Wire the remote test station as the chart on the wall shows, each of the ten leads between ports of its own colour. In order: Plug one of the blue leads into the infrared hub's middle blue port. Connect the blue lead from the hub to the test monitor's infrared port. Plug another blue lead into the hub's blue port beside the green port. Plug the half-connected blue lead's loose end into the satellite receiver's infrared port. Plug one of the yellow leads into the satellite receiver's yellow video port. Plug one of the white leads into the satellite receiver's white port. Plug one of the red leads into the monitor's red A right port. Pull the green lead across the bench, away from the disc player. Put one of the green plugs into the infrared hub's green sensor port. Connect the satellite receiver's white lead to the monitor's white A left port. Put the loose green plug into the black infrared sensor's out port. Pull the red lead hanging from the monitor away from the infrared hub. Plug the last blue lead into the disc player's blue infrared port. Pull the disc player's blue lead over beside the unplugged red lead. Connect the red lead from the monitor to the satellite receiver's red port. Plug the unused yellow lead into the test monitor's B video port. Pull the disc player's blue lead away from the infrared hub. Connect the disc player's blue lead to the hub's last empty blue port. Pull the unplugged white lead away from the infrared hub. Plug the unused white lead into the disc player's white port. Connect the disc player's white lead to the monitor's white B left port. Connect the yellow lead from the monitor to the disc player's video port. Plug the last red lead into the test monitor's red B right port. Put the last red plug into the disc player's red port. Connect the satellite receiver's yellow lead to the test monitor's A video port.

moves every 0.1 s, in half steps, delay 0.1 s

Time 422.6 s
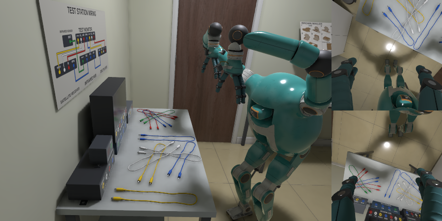C523 R566566546500600499539499408126t500425646i512574647m488574647e575534616 L568569457501600500461501592126t500575645i512426647m488426647e636530434

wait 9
R502500501t500501500i500499500m500499500 L502500499
R517500507t500509500i500491500m500491500 L516500490501492498500
R531500514t500512500i500488500m500488500 L531500480501484496500
R535500515t500511500i500489500m500489500e500510515 L549500469504472495500
R529500513t500508499i500490499m500490499e497510510 L562502460507460492500
R517500507t500506500i500489500m500489500 L573506453509446490500
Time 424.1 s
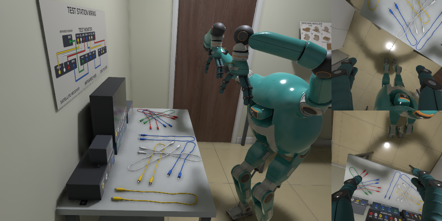C523 R571566549499600499539499408108t500436646i512562647m488562647e576535619 L575569453503600501450501586126t500575645i512426647m488426647e642530429

Rt500506500i500489500m500489500 L578510450512434489500
Rt500506500i500488500m500488500 L581514447514426488500e576532442
Rt500507500i500489496m500489496 L580518449516424488500e579548438
Rt500508499i500489491m500489491 L578520450519424491500e587558441
Rt500508500i500487485m500487485 L578518450518422495500e595564447
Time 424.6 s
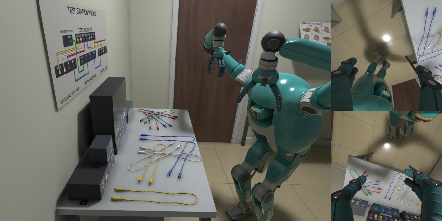C523 R573566550500600499539499408082t500446646i512545646m488545646e576536619 L596573440507598516408500540126t500575645i512426647m488426647e662537414

Rt500509497i500488488m500488488 L580518449518422497500e605568456
Rt500509493i500489492m500489492 L580520449519424499500e612570469
Rt500509490i500490497m500490497 L579520453518430501500
Rt500513487i500489499m500489499 L574518455514440502500
Rt500511490i500495500m500495500 L566516461510452503500
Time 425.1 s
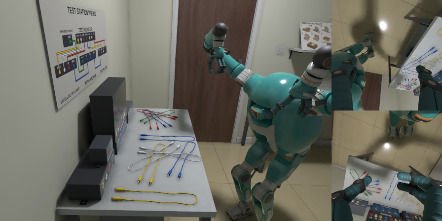C523 R573566549500600499539499408049t500460639i512527631m488527631e576536619 L618578427489594533405500468126t500575645i512426647m488426647e692556404

Rt500509494i500495500m500495500 L558516465507462504500
Rt500506498i500497500m500497500 L546512472505474504500e561532514
Rt500505500i500497500m500497500 L535508479504482501500e542518513
Rt500508500 L518504489e521510506
Rt500504499i500499499m500499499 L506502495500498500500e504504501
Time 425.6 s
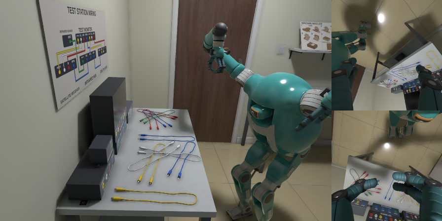C523 R573566549500600499539499408027t500474629i512519631m488519631e576536619 L632581418474591533421500439126t500575645i512426647m488426647e711567406

Rt500507497i500496498m500496498 Le499496502
Rt500499500i500499500m500499500
Rt500503499i500497499m500497499
Rt500501502i500502501m500502501
Rt500502500i500499500m500499500
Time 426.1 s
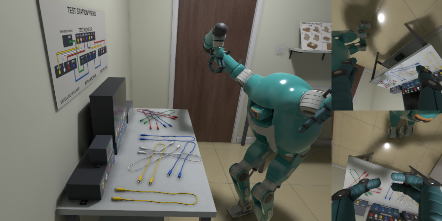C523 R573566550500600499539499408019t500480628i512516630m488516630e576536619 L633582417474591533421500438126t500575645i512426647m488426647e712567407

Rt500500501i500502501m500502501 B501501499
B505504497
Rt500500501 B510508494
B515512490
B520516487
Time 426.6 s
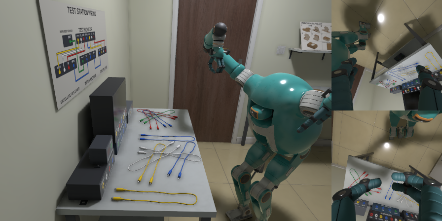C523 R572566549500600499539499408019t500481629i512517630m488517630e575536618 L631581416474591533421499439126t500575645i512426647m488426647e710567404

B524520484
B528523481
B532526478
B536529476
B539531474
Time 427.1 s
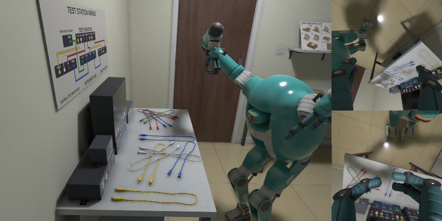C523 R564566539500600499532499405019t500481630i512517630m488517630e572536608 L614581403476591535417500444126t500575645i512426647m488426647e692567386

B541532473
B543534472
B545535471
B546536470
B546536469
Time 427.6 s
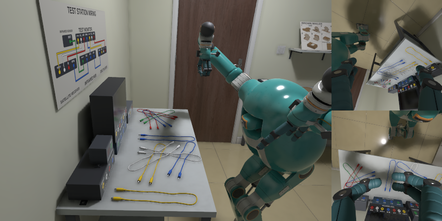C523 R550566525499600499522499402019t500481630i512517630m488517630e565536593 L585581385480591537411500453126t500575645i512426647m488426647e660567360

B545535470
B544534471
B542533472
B540532473
R502500501 B537530475
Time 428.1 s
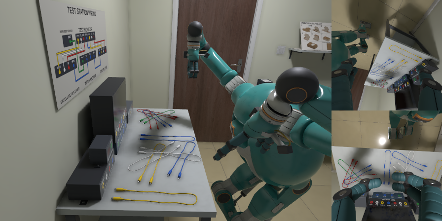C523 R533566512500600499511499401019t500481630i512517630m488517630e556536578 L551582369485591539407500464126t500575645i512426647m488426647e624567335

B534528478
B531525480
B527521482
B522517485
B517514488
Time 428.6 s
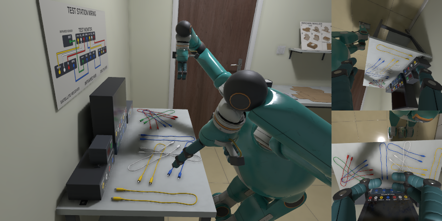C523 R519566504500600499502499400019t500481630i512517630m488517630e548536568 L525582359488591540404500472126t500575645i512426647m488426647e595567320

L503498503 B512510492
B507506495
hold
hold
hold
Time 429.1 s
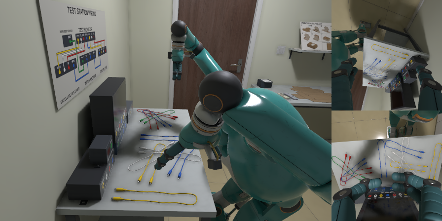C523 R515566502500600499499499400019t500481630i512517630m488517630e545536565 L517582357489591541403500475126t500575645i512426647m488426647e585567315

hold
hold
R491514502
R481532507499500502500
R472550510497500503500
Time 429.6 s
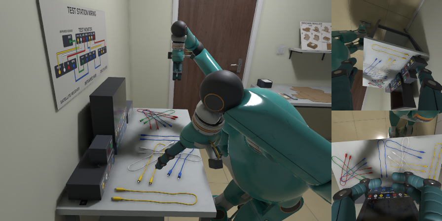C523 R514567502499600499499499400019t500481630i512517630m488517630e545536565 L517582357489591541403500475126t500575645i512426647m488426647e585567316

R463564512497500503500
R454580515496500505500
R447592517496502507500e499534523
R444596519495502509500e500534521
R444596519493500508500e496538520
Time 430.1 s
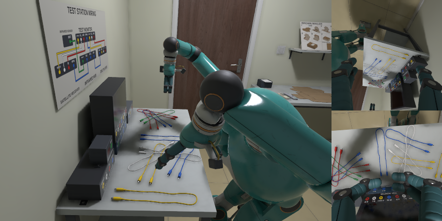C523 R503587506495600496499496400019t500481630i512517630m488517630e544545570 L517582357489591541403500475126t500575645i512426647m488426647e585567316

R442598518493500508500e495536517
R442598518493502510500e494534513
R444598519495502511500e491534510
R444598519495502511500e488534507
R445594517495502509500e484532504
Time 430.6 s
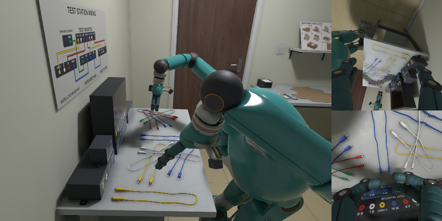C523 R487614511487599491498491400019t500481630i512517630m488517630e541555574 L517582357489591541403500475126t500575645i512426647m488426647e585567316

R447590515496502507500e481532501
R454580513496502507500e480528496
R463568512
R477554508499500504500
R488540505
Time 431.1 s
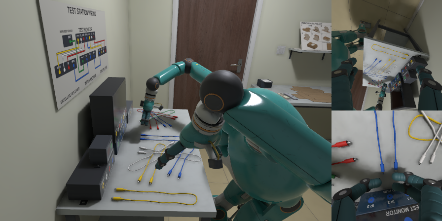C523 R473637515482598488497487401019t500481630i512517630m488517630e536563573 L517582357489591541403500475126t500575645i512426647m488426647e585567316

R496522501
hold
R500500500
hold
R502502501
R506516502
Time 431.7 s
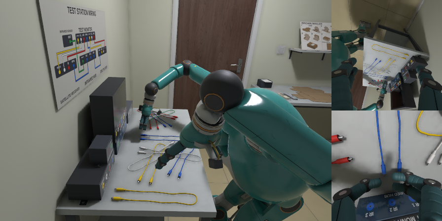C523 R472643515480597487498487401019t500481630i512517630m488517630e535565573 L517582357489591541403500475126t500575645i512426647m488426647e585567316

R508534500499498502500
R508546500499496504500
R508548502499496502500
R504540501
R500528500
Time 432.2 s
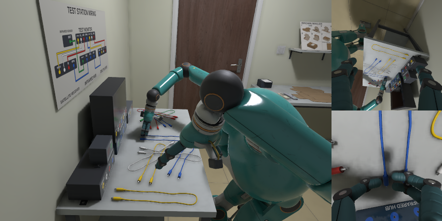C523 R474653516480597486500486401019t500481630i512517630m488517630e534569574 L517582357489591541403500475126t500575645i512426647m488426647e585567316

R500514500
hold
hold
Rt500503501i500496500m500496500
Rt500504501i500495500m500495500
hold
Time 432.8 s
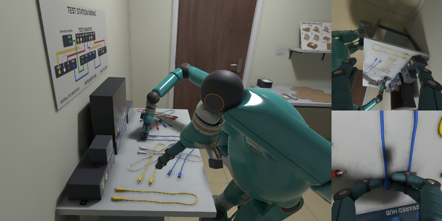C523 R474655516479597487500486401013t500485628i512515630m488515630e533570573 L517582357489591541403500475126t500575645i512426647m488426647e585567316

Rt500503501i500495500m500495500
Rm500495500
Rt500502501i500496500m500495500
Rt500497501i500496501m500501500
Ri500496501
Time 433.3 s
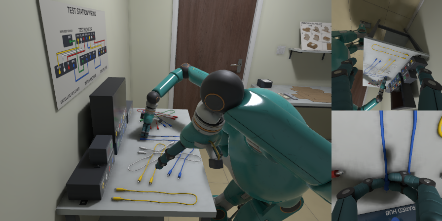C523 R474655515479597486500486401006t500487629i512510630m488511631e533570573 L517582357489591541403500475126t500575645i512426647m488426647e585567316

Rt500503499i500498499m500496498
Rt500509496i500496497m500491496
R501504502t500513493i500493495m500489494
R501494502i500492495m500489494
R500482500e502488499
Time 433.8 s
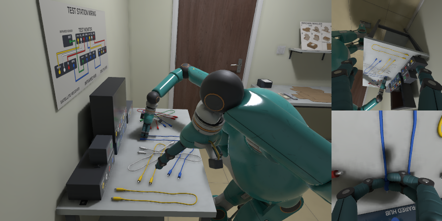C523 R474655515479597486500486401004t500488628i512509629m488511630e533570573 L517582357489591541403500475126t500575645i512426647m488426647e585567316

R498468499t500510494i500493497m500489495e506480500
R500466500t500508496i500495498m500491496
R500478500
Rt500509495i500494497m500491495
R500500500
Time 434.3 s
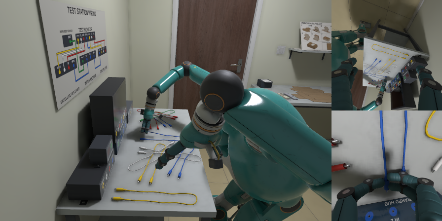C523 R474649515479597486500486401004t500488629i512508630m488510631e535567574 L517582357489591541403500475126t500575645i512426647m488426647e585567316

hold
R500498500
R494482498502500501500
R485466495504498501500
R462476487508498500500
R441494480510498501500
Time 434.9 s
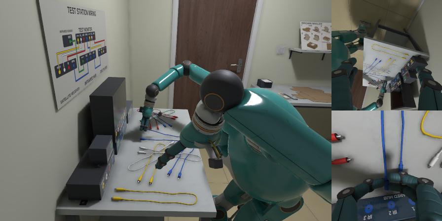C523 R471644515479597488501488401004t500488629i512508630m488510631e535566573 L517582357489591541403500475126t500575645i512426647m488426647e585567316

R439510486
R449520497504500501500
R462516501
R473508500
R484502499e494498492
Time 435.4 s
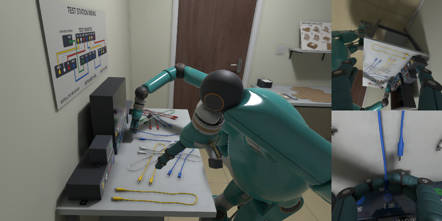C523 R457647513479597493502493400004t500488629i512508630m488510631e524569564 L517582357489591541403500475126t500575645i512426647m488426647e585567316

Re497494495
hold
hold
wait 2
R496502501t500510494i500493496m500489494
R492502500t500511493i500492496
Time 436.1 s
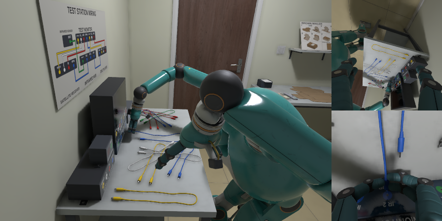C523 R456647512478597493502493400004t500488629i512508630m488510631e523568563 L517582357489591541403500475126t500575645i512426647m488426647e585567316

R490502499
R490502499
R490500499
R492500500
R491500502
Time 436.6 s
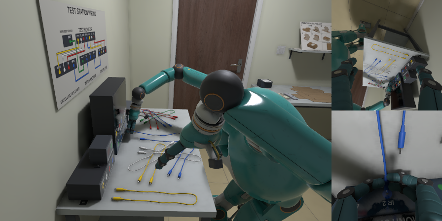C523 R453648512479597493502493400004t500488629i512508630m488510631e522569562 L517582357489591541403500475126t500575645i512426647m488426647e585567316

R489500501
R485500500
R483498501t500512493i500492495m500488494
R479498500t500513492i500491495m500486493
R479500500t500515491i500489494m500485492
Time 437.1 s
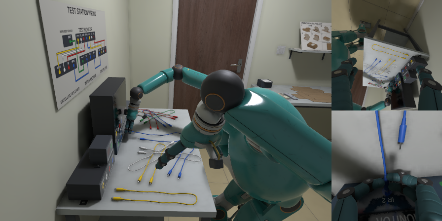C523 R451648512479597493502493400004t500488629i512508630m488510631e520570560 L517582357489591541403500475126t500575645i512426647m488426647e585567316

R479498502t500516489i500489493m500484491
hold
R496500501
R504500501
R504500501
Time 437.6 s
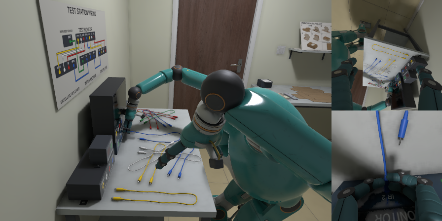C523 R449648512479597493502493400003t500488630i512507630m488510632e520570559 L517582357489591541403500475126t500575645i512426647m488426647e585567316

Rt500513492i500491495m500487493
Rt500512493i500492496
Rt500513491i500491495m500486492
Rt500514491
Rt500509493i500495496m500491494
Rt500500498i500503499m500500497
Rt500494500i500509500m500506498
Rt500493501i500510501m500507499
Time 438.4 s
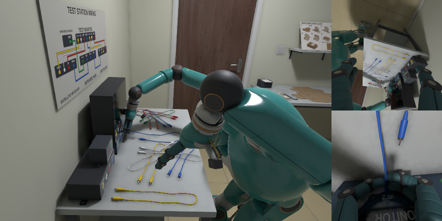C523 R449647512478597493502493400004t500488629i512509630m488511632e520570559 L517582357489591541403500475126t500575645i512426647m488426647e585567316

Rt500493501m500507500
Rt500497500i500504501
Ri500501500m500501500
R502498499
R508486500
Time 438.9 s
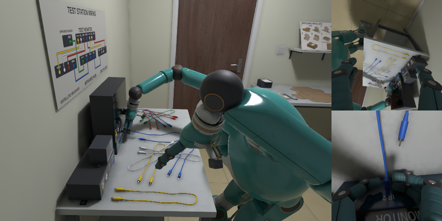C523 R449648512478597493502493400020t500481630i512518631m488518630e520570560 L517582357489591541403500475126t500575645i512426647m488426647e585567316

R514474502
R531466501500502500500
R547466497498508499500e529470523
R557482484494516498500
R560500468493522496500
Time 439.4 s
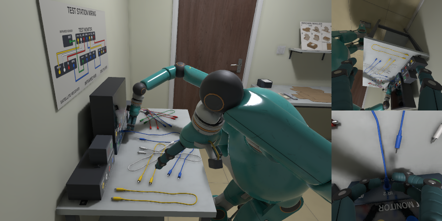C523 R456641512478597493499492400020t500481630i512518631m488518630e525566564 L517582357489591541403500475126t500575645i512426647m488426647e585567316

R555512462493522496500
R546516466492518498500
R529524480496510499500
R513528491498504499500
R503520497
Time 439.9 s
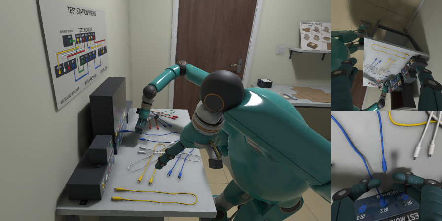C523 R470644504479597491482487403020t500481630i512518631m488518630e527565566 L517582357489591541403500475126t500575645i512426647m488426647e585567316

hold
hold
hold
R511510499
R520522498499500502500
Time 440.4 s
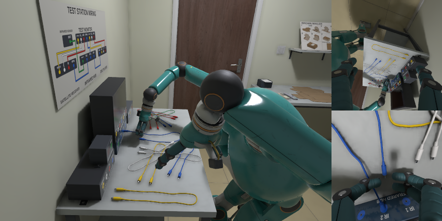C523 R470646504479597490482486403020t500481630i512518631m488518630e526566566 L517582357489591541403500475126t500575645i512426647m488426647e585567316

R518532497e498506499
R511536497
R504532499502498501500
R502524501
R500510500
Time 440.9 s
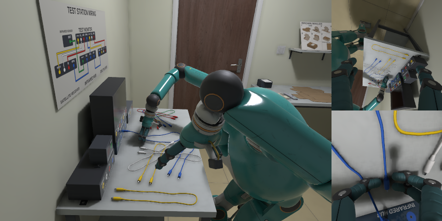C523 R474655503478597491482487402019t500481629i512518631m488518630e526569566 L517582357489591541403500475126t500575645i512426647m488426647e586567316

Rt500500501
R501506498
hold
Rt500504501i500496500m500496500
Ri500495500m500495500
Rt500504501i500495500
Rt500503501i500495500m500495500
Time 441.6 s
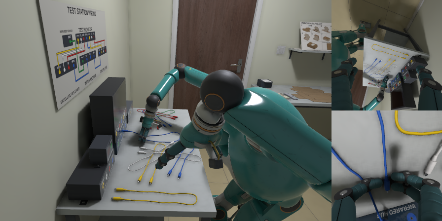C523 R474655503478597491482487402013t500484628i512515630m488515630e525569565 L517582357489591541403500475126t500575645i512426647m488426647e586567316

Ri500495500m500495500
Rt500502501m500495500
Rt500498501i500496501m500501500
Rt500501500i500499500m500498499
Rt500506497i500495498m500494497
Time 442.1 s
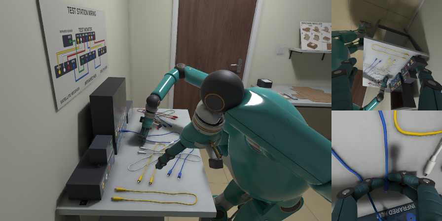C523 R474655503478597491483487402006t500486629i512510630m488511631e525569565 L517582357489591541403500475126t500575645i512426647m488426647e586567316

Rt500511494i500492495m500490495
R499504502t500512493i500490495m500489495
R499494502
R499482502m500489494
R500470500t500511494i500492496m500490495
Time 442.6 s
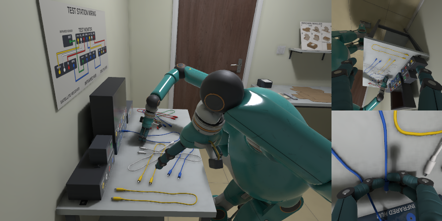C523 R474655503478597491482487402004t500488629i512508630m488510631e525569566 L517582357489591541403500475126t500575645i512426647m488426647e586567316

R500466500t500509495i500494497m500491496
R500478500
hold
Rt500510494i500493496m500491495
hold
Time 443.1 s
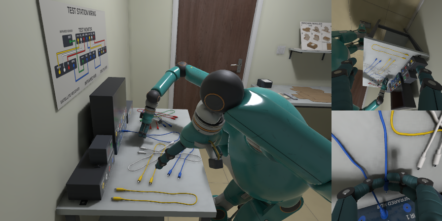C523 R474649503478597491482487402004t500487630i512508630m488509631e527567566 L517582357489591541403500475126t500575645i512426647m488426647e586567316

R500496500
R496480499500496500500
R490460499502492501500
R481444501504486499500
R473434500505480497500e496472484
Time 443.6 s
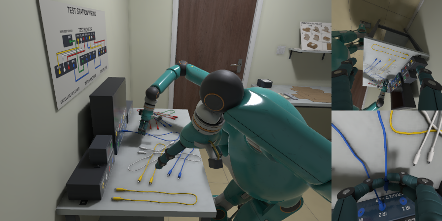C523 R472643503478597491487488402004t500487630i512508630m488509631e527565567 L517582357489591541403500475126t500575645i512426647m488426647e586567316

R467428498507478498500
R465432500506478500500
R458458500504484499500
R452486500502492499500
R458500500502496501500
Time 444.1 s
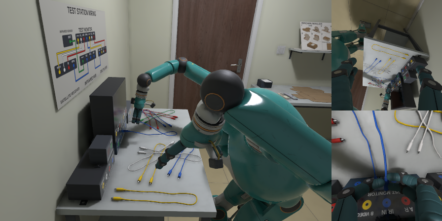C523 R462627503481598492504493400004t500487630i512508630m488509631e525560562 L517581357489591541403500475126t500575645i512426647m488426647e585567316

R469502499
R483500501
hold
hold
hold
R498502501t500511493i500492495m500490494
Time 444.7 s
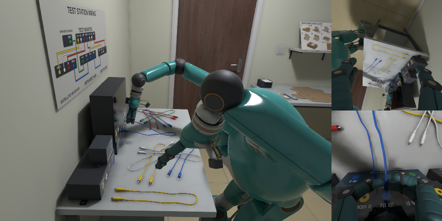C523 R456627503481598492505493400004t500487630i512508630m488509631e522561559 L517582357489591541403500475126t500575645i512426647m488426647e585567316

R494502500t500512493m500489494
R490502499i500491495
R490500499
R492500500
R492500500
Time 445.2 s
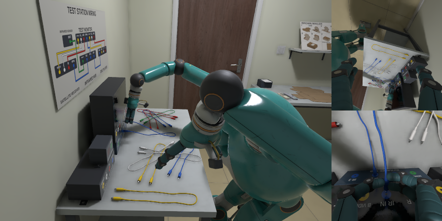C523 R454628503480598492505493400004t500488630i512508630m488510631e521561558 L517582357489591541403500475126t500575645i512426647m488426647e585567316

R491500502
R489500501
R487500500e495494490
R484498499t500513492i500491495m500488494
R479498500t500514491i500490494m500487493
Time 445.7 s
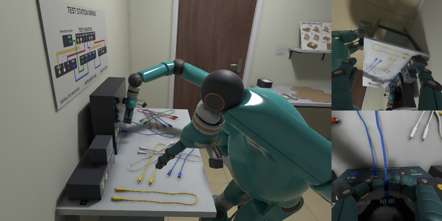C523 R452628503481598492505493400004t500488630i512508630m488510631e520561556 L517581357489591541403500475126t500575645i512426647m488426647e585567316

R479500500t500516489i500489493m500485491
R479498500i500488493
hold
R496500501
R504500501
